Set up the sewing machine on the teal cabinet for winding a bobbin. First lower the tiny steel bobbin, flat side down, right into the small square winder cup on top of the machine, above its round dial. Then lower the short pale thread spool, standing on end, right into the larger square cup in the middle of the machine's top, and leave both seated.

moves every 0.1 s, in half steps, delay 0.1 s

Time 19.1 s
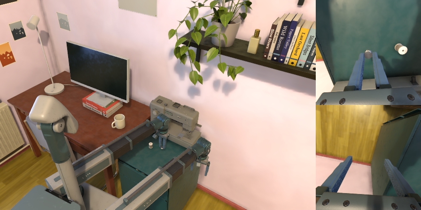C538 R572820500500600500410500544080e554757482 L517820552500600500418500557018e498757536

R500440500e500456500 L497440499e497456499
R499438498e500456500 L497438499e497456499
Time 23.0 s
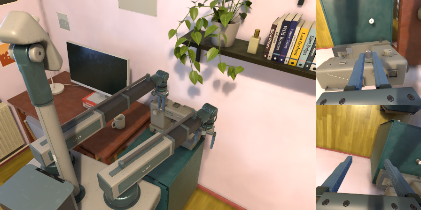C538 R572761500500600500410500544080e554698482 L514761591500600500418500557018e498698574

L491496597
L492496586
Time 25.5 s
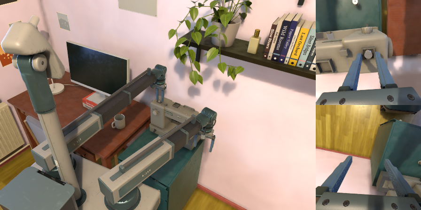C538 R572768500500600500410500544080e554705482 L513768616500600500418500557031e498705595

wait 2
R499494498 L499494498
R499484498e501488502 L499484498e501488502
R499470498e501472502 L499468498e501472502
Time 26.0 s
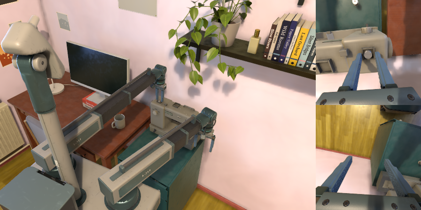C538 R572768500500600500410500544080e554704482 L513768616500600500418500557031e498704595

R497460499e501464502 L497460499e501464502
R497464499e501468502 L497464499e499468503
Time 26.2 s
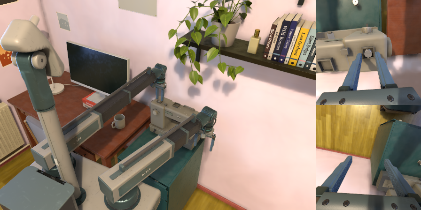C538 R572764500500600500410500544080e554700482 L513764616500600500418500557031e498700595

R499480498e501484502 L497480499e501484502
L499492498
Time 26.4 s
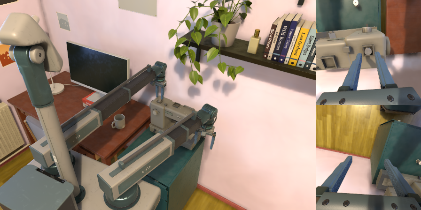C538 R572761500500600500410500544080e554698482 L513761616500600500418500557031e498698595

hold
hold
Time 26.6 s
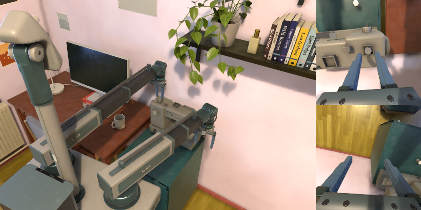C538 R572761500500600500410500544080e554698482 L513761616500600500418500557031e498698595

R497496499
L498494496500500500520
L493496486
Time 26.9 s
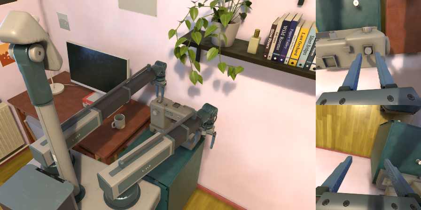C538 R572761500500600500410500544080e554698482 L513761616500600500418500557031e498698595

L487494468502500499500
L481494447503500496500
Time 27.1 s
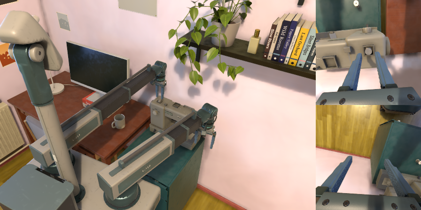C538 R572761500500600500410500544080e554698482 L512761614500600500418500557035e496698591

L475494430505500496500
L469494417505500497500
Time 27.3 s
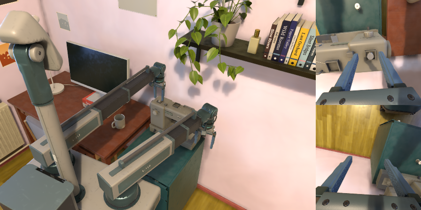C538 R572761500500600500410500544080e554698482 L510761607502600502418500557051e493698583

L465494408505500497500
L466494406505500496500
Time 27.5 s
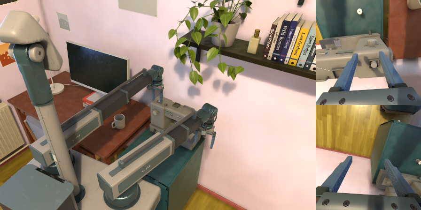C538 R572761500500600500410500544080e554698482 L507761598503600504418500557051e488698572

L466494406505500496500
L469494413505500497500
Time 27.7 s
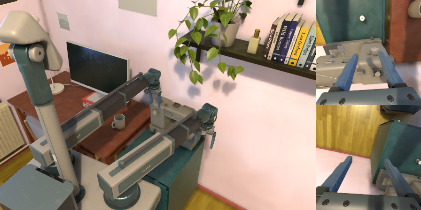C538 R572761500500600500410500544080e554698482 L503761588504600506418500557051e484698561

L471496421504500498500
L477496438
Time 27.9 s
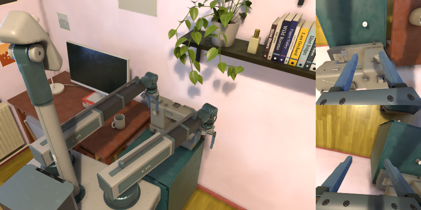C538 R572761500500600500410500544080e554698482 L500761579505600508418500557051e480698552

L483496455501500497500
L491496476
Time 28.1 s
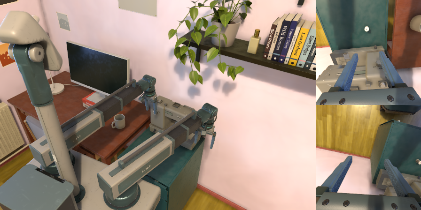C538 R572761500500600500410500544080e554698482 L497761573506599508418500557051e477698547

hold
hold
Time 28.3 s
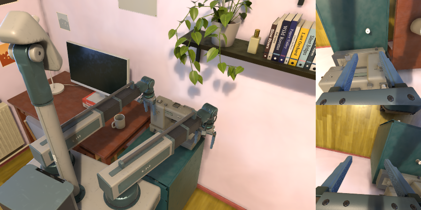C538 R572761500500600500410500544080e554698482 L497761571507599509418501557051e477698545

hold
R499500498 L499500498
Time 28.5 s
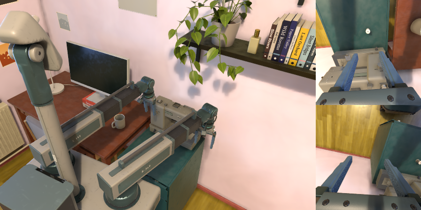C538 R572761500500600500410500544080e554698482 L497761571507599508418501557051e477698546

R499508498e500512500 L499508498e502512499
R499518498e500520500 L499518498e502520499
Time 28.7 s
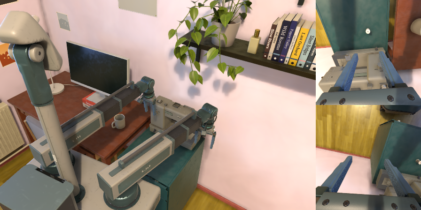C538 R572762500500600500410500544080e554699482 L497761571506599508418501557051e477699546

R497528499e500530500 L497526499e500530500
R497536499e500538500 L497536499e500538500
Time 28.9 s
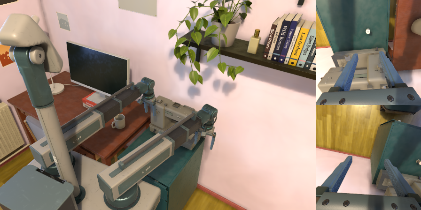C538 R572764500500600500410500544080e554702482 L497764571506599508418501557051e477702546

R497544499e500542500 L497544499e502542499
R499550498e500544500 L499550498e503544501
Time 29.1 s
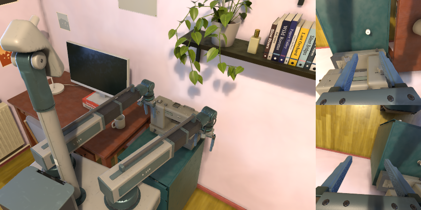C538 R572769500500600500410500544080e554707482 L497769571506599508418501557051e477707546

R499554498e500544500 L499554498e503544501
R499554498e500544500 L499554498e503544501
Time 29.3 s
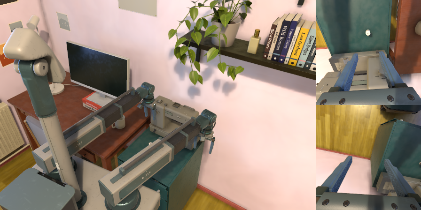C538 R572774500500600500410500544080e554712482 L497774571506599508418501557051e477712546

R497556499e500544500 L497556499502500499500e501544502
R497554499e500544500 L498554501e500544500
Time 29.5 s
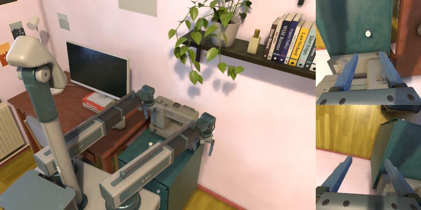C538 R572779500500600500410500544080e554717482 L497779571506600508418501557051e477717546

R500554500e501544502 L498554501e500544500
R500554500e501544502 L499552498e500544500
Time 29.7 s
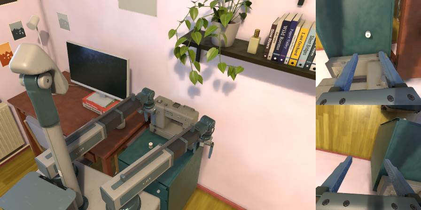C538 R572784500500600500410500544080e554722482 L497784571506599508418500557051e477722546

R499552498e500544500 L499552498e500544500
R497552499e500544500 L499552498e500544500
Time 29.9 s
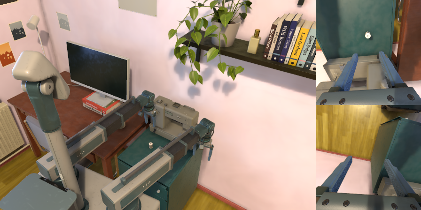C538 R572789500500600500410500544080e554727483 L497789571506599508418500557051e477727546

R497552499e500544500 L497552499e501544502
R499552498e500544500 L497552499e501544502
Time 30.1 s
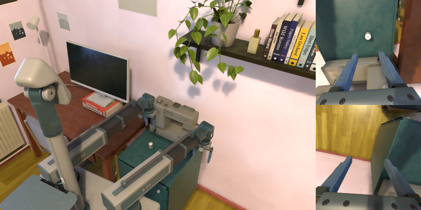C538 R572794500500600500410500544080e554732483 L497794571506599508418500557051e477732546

R499556498e500544500 L497556499e501544502
R499556498e500544500 L499554498e503544501
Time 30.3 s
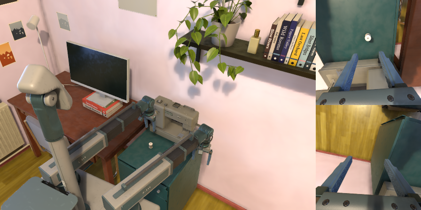C538 R572799500500600500410500544080e554737482 L497799571506599508418500557051e477737546

R497554499e500544500 L499554498e503544501
R497556499e500544500 L500554500e503544501
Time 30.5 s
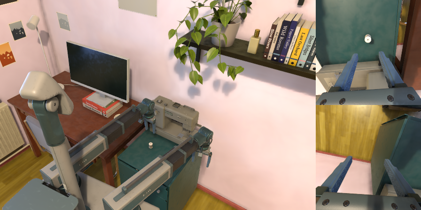C538 R572804500500600500410500544080e554742482 L497804571506599508418500557051e477742546

R500552500e500544500 L500552500e501544502
R500556500e500544500 L497554499e501544502
